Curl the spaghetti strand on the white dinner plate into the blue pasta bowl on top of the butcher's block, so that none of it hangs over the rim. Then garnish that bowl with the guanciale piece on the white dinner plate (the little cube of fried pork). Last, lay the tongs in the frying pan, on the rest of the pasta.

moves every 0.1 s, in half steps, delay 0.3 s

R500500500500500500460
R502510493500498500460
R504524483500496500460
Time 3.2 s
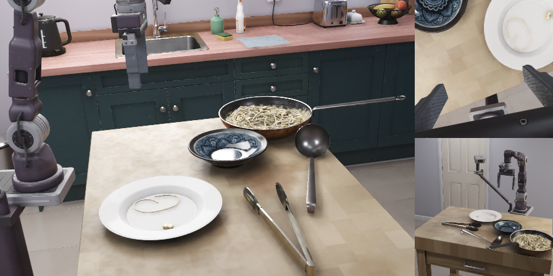C524 R457580523500600500497500400110e398531535

R507544469500492500500
R510560455500488500460
R512574445500486500460
R512580440499484499461
R512584437499484499500
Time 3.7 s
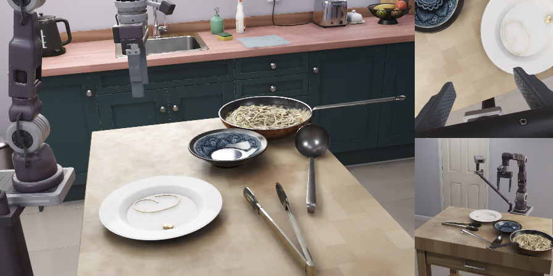C524 R458588517500600500503500400067e399531534

R512584437499484499500
R514586438499482499500
R514588438497482500500
R514588444497482500500
R512590445499484499500
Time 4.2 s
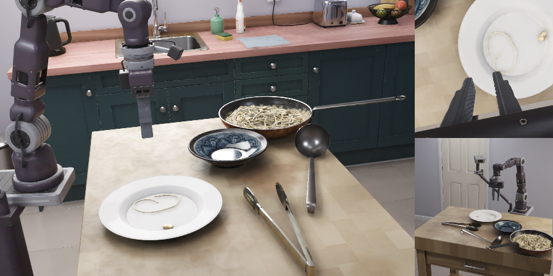C524 R461611501500600501518501402028e407533529

R512588451499484499500
R510582458499486499500
R508566468499488499500
R507548478499492499500
R503528486
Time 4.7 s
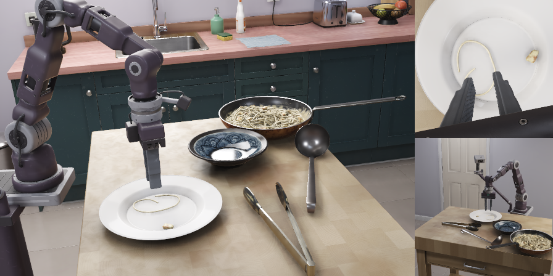C524 R464633488500600501532501405028e420539521

hold
hold
hold
hold
R500502500500500500497
